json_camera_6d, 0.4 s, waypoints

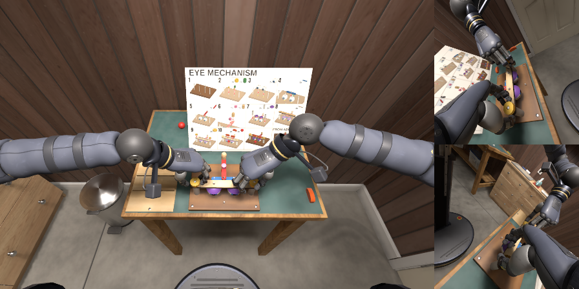R 102 120 564, -1 63 78, -97 19 -16, 25, tips 23 36 122, 24 75 125, 6 75 125, -10 41 65, -22 40 57. L -69 109 574, 0 62 79, -95 25 -20, 29, tips 14 -26 124, 25 -70 126, 5 -70 125, -10 -43 56, -22 -42 51. Base. Head 0 52. Camera 1473, 0 -62 -79
{"right": {"position": [0.102, 0.120, 0.564], "rotation": [0.247, 0.752, -0.611, -0.969, 0.187, -0.161], "gripper": 0.025, "thumb": [0.023, 0.036, 0.122], "index": [0.024, 0.075, 0.125], "middle": [0.006, 0.075, 0.125], "ring": [-0.010, 0.041, 0.065], "little": [-0.022, 0.040, 0.057]}, "left": {"position": [-0.069, 0.109, 0.574], "rotation": [0.315, 0.748, -0.584, -0.949, 0.246, -0.197], "gripper": 0.029, "thumb": [0.014, -0.026, 0.124], "index": [0.025, -0.070, 0.126], "middle": [0.005, -0.070, 0.125], "ring": [-0.010, -0.043, 0.056], "little": [-0.022, -0.042, 0.051]}, "base": [0.000, 0.000, 0.000], "head": [0.001, 0.909]}

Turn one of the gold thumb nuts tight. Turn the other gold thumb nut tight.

{"right": {"position": [0.107, 0.117, 0.570], "rotation": [0.247, 0.755, -0.607, -0.969, 0.190, -0.157], "gripper": 0.059, "thumb": [0.010, 0.006, 0.123], "index": [0.023, 0.076, 0.125], "middle": [0.006, 0.076, 0.126], "ring": [-0.010, 0.041, 0.065], "little": [-0.022, 0.040, 0.059]}, "left": {"position": [-0.067, 0.108, 0.575], "rotation": [0.313, 0.748, -0.586, -0.950, 0.243, -0.198], "gripper": 0.044, "thumb": [0.015, -0.018, 0.124], "index": [0.024, -0.076, 0.125], "middle": [0.007, -0.076, 0.125], "ring": [-0.010, -0.041, 0.064], "little": [-0.021, -0.039, 0.056]}, "base": [0.000, 0.000, -0.001], "head": [0.000, 0.907]}
